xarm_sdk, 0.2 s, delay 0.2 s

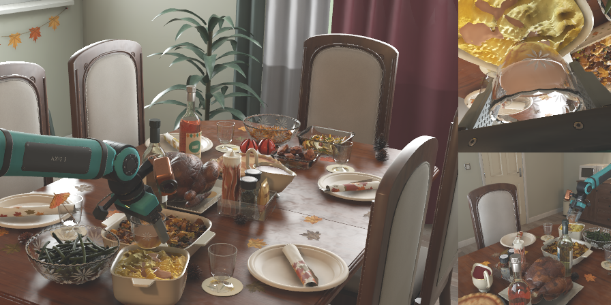R 677 -94 916, 45 -10 -89, 22 98 0, 82. Camera -638 -995 1644, 84 45 -31, 48 -88 4
arm.set_servo_cartesian([677.5, -94.4, 915.7, -179.8, 27.3, 167.4])
arm.set_gripper_position(631)

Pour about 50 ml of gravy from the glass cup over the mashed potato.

arm.set_servo_cartesian([797.6, -86.7, 927.4, -180.0, 27.6, 167.3])
arm.set_gripper_position(554)
